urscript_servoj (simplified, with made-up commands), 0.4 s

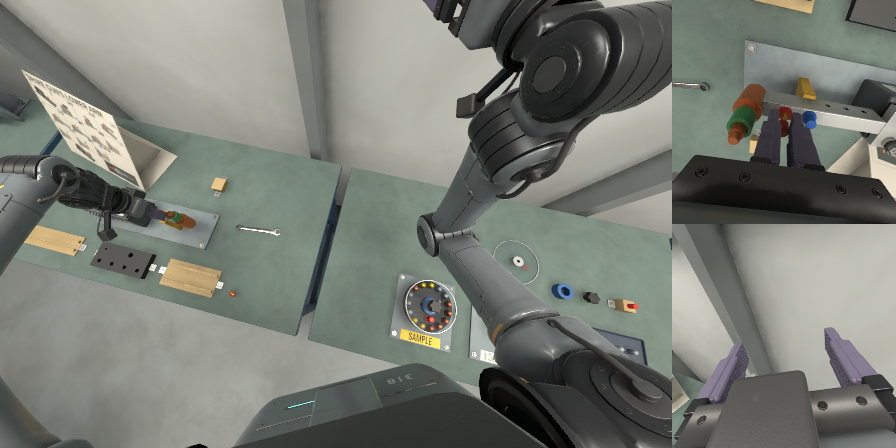R joints 44 5 -5 136 8 -97 -1, 539 -240 669, 99 0 -14, 0 -100 0, 94. L joints 84 53 -102 62 -68 6 75, 569 480 170, 9 -5 -99, 44 90 0, 14. Torso joints 581. Base. Camera 211 -11 825, 30 -7 -95, -21 -98 0
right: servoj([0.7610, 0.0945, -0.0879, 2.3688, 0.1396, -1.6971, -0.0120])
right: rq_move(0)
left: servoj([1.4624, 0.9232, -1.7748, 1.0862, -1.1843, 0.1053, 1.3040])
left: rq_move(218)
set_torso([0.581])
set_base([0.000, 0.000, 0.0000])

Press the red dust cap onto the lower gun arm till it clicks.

right: servoj([0.7612, 0.0925, -0.0868, 2.3688, 0.1401, -1.6976, -0.0145])
left: servoj([1.4500, 0.9162, -1.7756, 1.0731, -1.1680, 0.1023, 1.3005])
left: rq_move(255)
set_base([0.000, 0.000, 0.0001])
